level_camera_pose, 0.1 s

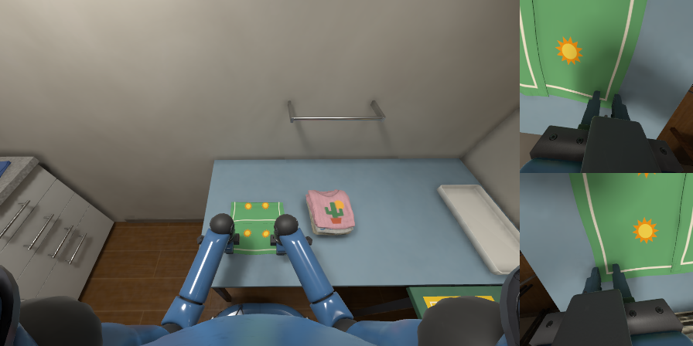R 84 841 271, 0 100 -1, 0 1 100, 24. L -122 842 276, 0 100 0, 0 0 -100, 24. Base. Head 0 52. Camera 856, 0 78 62, 100 0 0
R521710318500600499500501600024 L469710319500600500500500400024 B500500500 E500500

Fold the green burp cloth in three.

R521711318 L469711319 E500501
